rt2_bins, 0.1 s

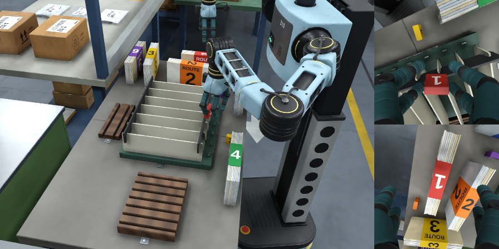R 312 -344 182, 0 0 -100, 0 100 0, 112, tips 19 -66 131, 19 66 131, -19 66 131, -19 -66 131. L 349 160 138, 0 -1 -100, 60 80 0, 33, tips 19 25 131, 19 -24 131, -19 -25 131, -19 25 131. Base. Camera 533 1074 811, -8 -78 -62, -100 8 2

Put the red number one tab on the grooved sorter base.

0 128 128 128 128 128 128 0 128 128 128 128 128 128 128 128 128 128 128 128 129 139 128 128 128 143 180 128 128 128 128 128 128 128 128 128 128 128 128 128 128 128
